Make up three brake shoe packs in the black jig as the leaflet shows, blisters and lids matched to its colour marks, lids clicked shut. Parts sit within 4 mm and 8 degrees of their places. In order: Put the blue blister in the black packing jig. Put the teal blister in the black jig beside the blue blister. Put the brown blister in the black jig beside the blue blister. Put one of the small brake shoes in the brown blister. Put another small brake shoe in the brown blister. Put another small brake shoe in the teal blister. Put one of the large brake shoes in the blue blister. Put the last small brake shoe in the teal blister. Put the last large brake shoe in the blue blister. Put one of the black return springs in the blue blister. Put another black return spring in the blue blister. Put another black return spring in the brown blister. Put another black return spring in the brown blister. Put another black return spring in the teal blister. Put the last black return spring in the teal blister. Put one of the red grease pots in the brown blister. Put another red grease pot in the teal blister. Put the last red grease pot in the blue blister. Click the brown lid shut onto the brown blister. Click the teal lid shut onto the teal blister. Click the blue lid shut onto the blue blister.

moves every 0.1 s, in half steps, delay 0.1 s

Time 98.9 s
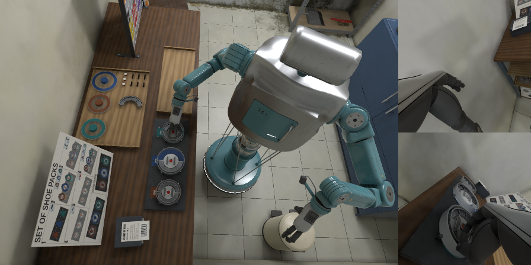C565 R494785388487599489477486404000t518541605i519550607m506544573e556735465 L608726264500600500553500585096t515512623i521394624m504394625e687709288

R503484498t500504498i501496497m500500497
R505484496t500499500i500500499m500500497
Rm500500497
Rt500499500i500500499m500500497
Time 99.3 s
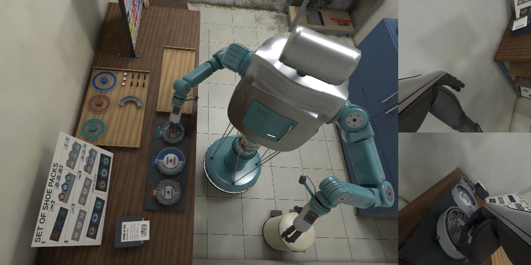C565 R495782388487599489477486404000t518540605i520551608m506544569e556735465 L607726264500600500553500585096t515512623i521394624m504394625e687709288

hold
Rm500500499
R507500489m500500501
R517500476i500499500
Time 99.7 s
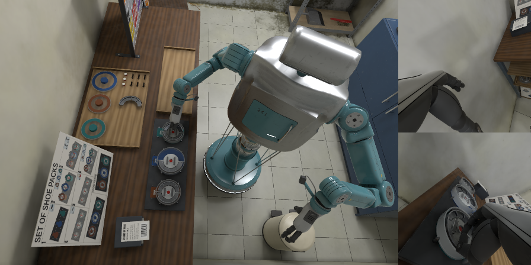C565 R495782388487598489477486404000t518539605i520552607m506544567e556735465 L607726264500600500553500585096t515512623i521394624m504394625e687709288

R531500458
R541502442t500501499i500498499e525532460
R537506450t501506497i501493496e521526465
R522512470t501510495i502490494m500501499e508512484
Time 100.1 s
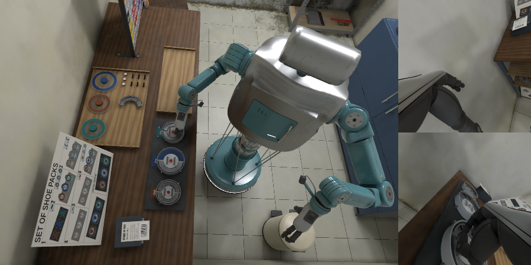C565 R502783378487598488477486404000t518539605i520551607m506544568e560739460 L607726264500600500553500585096t515512623i521394624m504394625e687709288

R510512490t501505498i501495497m500500497e495498504
R504508502t500501500i500499500m500500497e490490513
R501504507m500500497e494488515
R500502510m500501500e499492511
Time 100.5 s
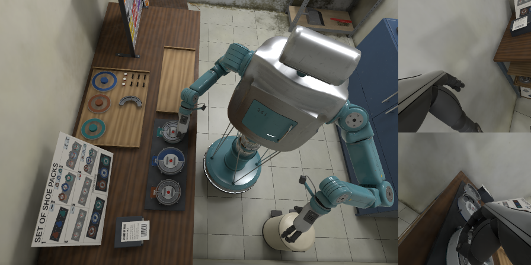C565 R504785376487598489477486404000t517540605i519551608m507544565e559739460 L607726264500600500553500585096t515512623i521394624m504394625e687709288

R500502510m500500502e502494509
R502502509t501503498i501497497m500500503e501494507
Rt502508496i502492495
R500502503t502512493i503489492m500500499
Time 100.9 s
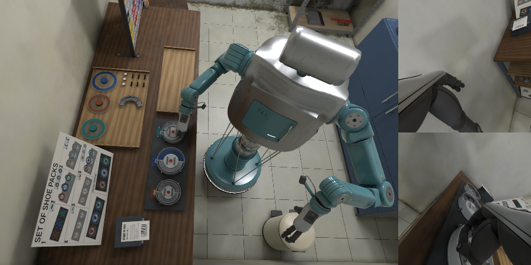C565 R504785378487598489477486404000t517540605i519551607m507544567e560738462 L607726264500600500553500585096t515512623i521394624m504394625e687709288

Rm500500498
Ri502489493m500500497
R500500500t502511494m500501498
Rt502510495i502490494m500501498
R500486500t501505497i501495496m500500497
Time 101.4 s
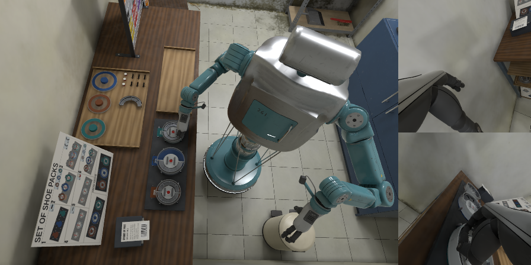C565 R504785378487599489477486404000t517541605i520550607m507544564e559738462 L607726264500600500553500585096t515512623i521394624m504394625e687709288

R498470501t501502499i501498498m500500497
R484448512502500499500t500499499i500501499m500499500
R466432527t500493500i499508500m500499506
R440444547502500496500t500489501i498513501m500499508e448470531
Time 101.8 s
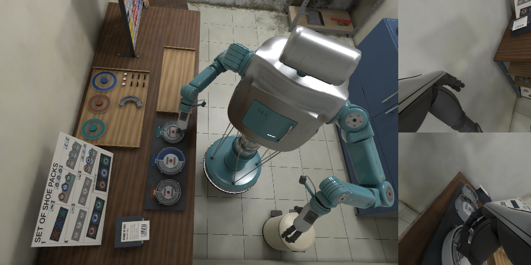C565 R503779379487599489477486404000t518540605i520551607m507545561e557737463 L607726264500600500553500585096t515512623i521394624m504394625e687709288

R418468567503500495500t500490502i498512501e441464532
R407486576505500493500t500494501m500500506e441464529
R404492576506500495500i499502500m500500506
R403494577505500496500
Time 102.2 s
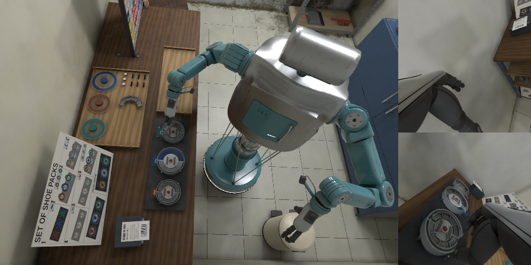C565 R487770392491599491477490403009t517530606i518564608m507543570e545729470 L607726264500600500553500585096t515512623i521394624m504394625e687709288

R404496579505500496500t500501500
R406500577505500496500
R404504576505500496500i500499500
R404514576506500495500
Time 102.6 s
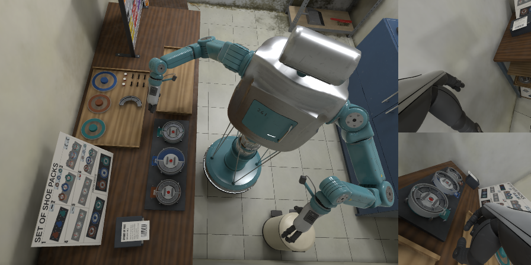C565 R466769409494600495477493403009t518530606i518564608m507543574e533723471 L607726264500600500553500585096t515512623i521394624m504394625e687709288

R407524576506502495500
R412534572506502495500
R420540566506500495500
R437532552
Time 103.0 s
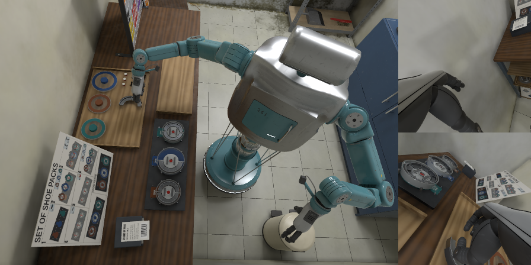C565 R446774425499600497476497403008t518530606i518564608m507543574e518719466 L607726264500600500553500585096t515512623i521394624m504394625e687709288

R459522535504500499500
R481512518
R492506506
R498502501
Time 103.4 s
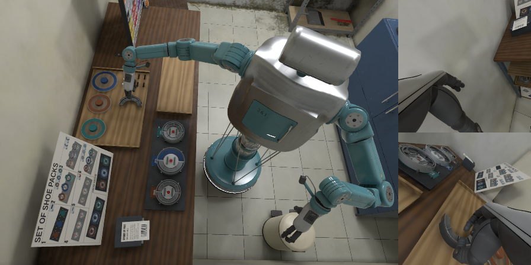C565 R436779433500600499477499403008t518530606i518564608m507543574e507717458 L607726264500600500553500585096t515512623i521394624m504394625e687709288

hold
hold
R500508500
R502518499
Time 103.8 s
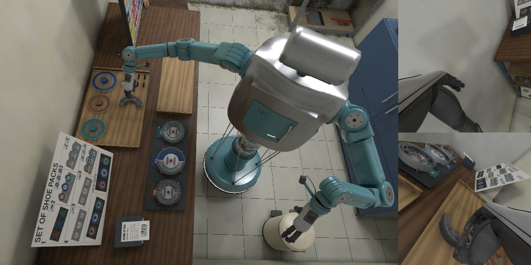C565 R436779433500600500477500403008t518530606i518564608m507543574e507717458 L607726264500600500553500585096t515512623i521394624m504394625e687709288

R502530499
R502538499
R503536500
R500526500
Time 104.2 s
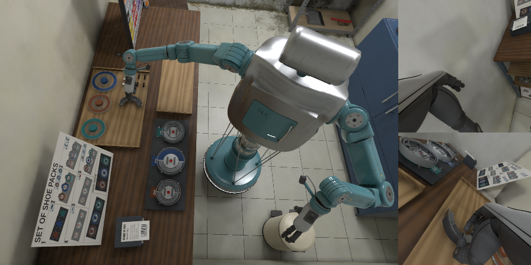C565 R436785433500600500477500403008t518530606i518564608m507543574e506718456 L607726264500600500553500585096t515512623i521394624m504394625e687709288

R500516500
hold
hold
Rt500501500i500498500
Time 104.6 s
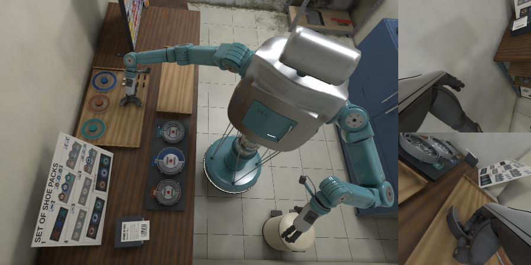C565 R436789433500600500477500403008t518530606i518563608m507543574e506720454 L607726264500600500553500585096t515512623i521394624m504394625e687709288

Rt500504500i500495500
hold
Rt500504500i501495500
Ri501495500
Rt500502500i501495500
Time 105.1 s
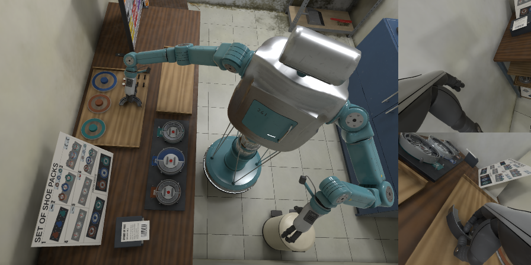C565 R437789433500600500477500403002t518534606i518559608m507543574e506720454 L607726264500600500553500585096t515512623i521394624m504394625e687709288

Rt500497500i500495500
Ri500495500
Rt500503498i500498498m500500499
Rt501509496i501494496m500500497
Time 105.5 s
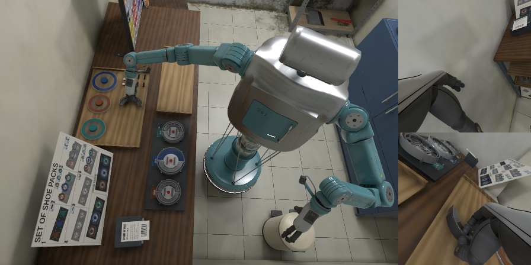C565 R437789433500600500477500403001t517532606i519553608m507543574e506720454 L607726264500600500553500585096t515512623i521394624m504394625e687709288

Rt501514494i502491493
Rm500500497
Rt501513494i502489493m500500497
Ri502488493m500500497
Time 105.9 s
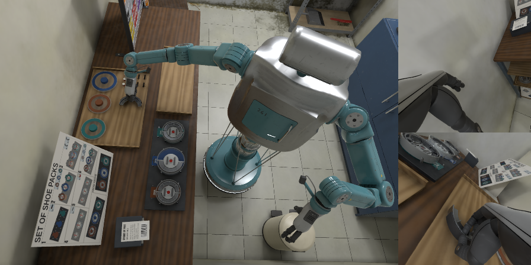C565 R437789433500600500477500403000t518535606i520553607m507544571e506720454 L607726264500600500553500585096t515512623i521394624m504394625e687709288

Rm500500497
hold
Rm500500497
R500500500
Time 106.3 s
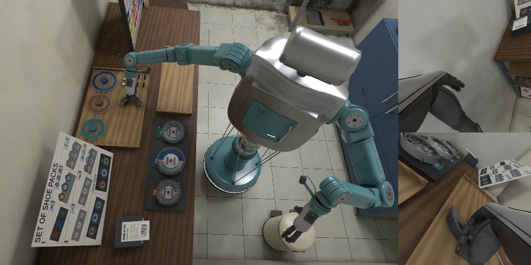C565 R437788433500600500477500403000t517536606i519553608m507544568e506720454 L607726264500600500553500585096t515512623i521394624m504394625e687709288

R498488501t502512493m500500497
R500470500
R505438493m500501498
R514412482
